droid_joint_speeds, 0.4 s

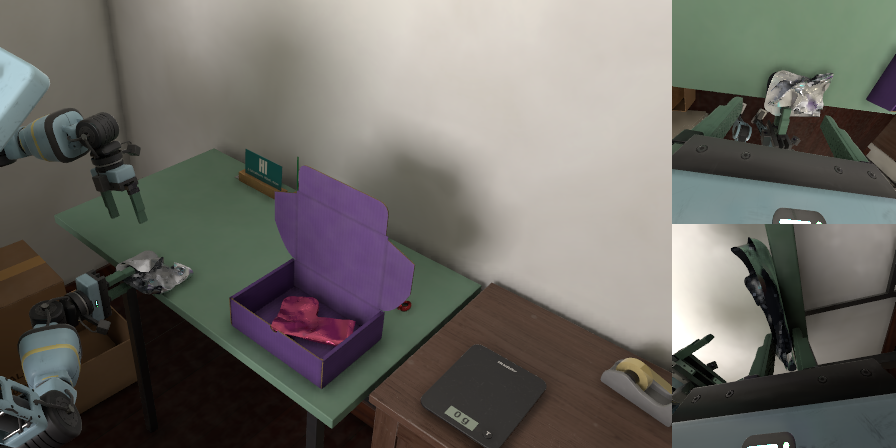R joints 58 -4 -84 83 -61 -61 -1, 474 184 8, 92 38 -2, -1 -2 -100, 25. L joints 90 56 -51 110 -95 91 71, 504 258 133, 12 -29 -95, 36 -88 31, 110. Torso joints 374. Base. Camera 279 -1079 1000, 42 71 -56, 87 -48 5

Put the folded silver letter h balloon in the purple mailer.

[0.00, 0.00, 0.00, 0.00, 0.00, 0.00, 0.00, 0.83, 0.00, 0.00, 0.00, 0.00, 0.00, 0.00, 0.00, 0.00, 0.000, 0.000, 0.000, 0.000]
